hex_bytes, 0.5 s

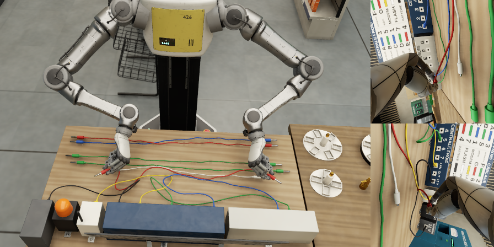R -275 1163 742, -71 55 -44, 53 0 -85, 1, tips 16 38 134, 18 62 136, 7 49 68, -12 47 60. L 362 1170 732, 67 56 -49, 59 0 81, 1, tips 17 -38 133, 20 -61 134, 7 -49 67, -11 -47 60. Base. Camera 1246, 2 76 65, 100 -3 0

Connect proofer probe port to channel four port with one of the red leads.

A25C134584437F9573FFF8148577CF8167AC7CD8008008008008008007CD616764BB5805A8CFFF7F47E67F98018217EC800800800800800800800800800
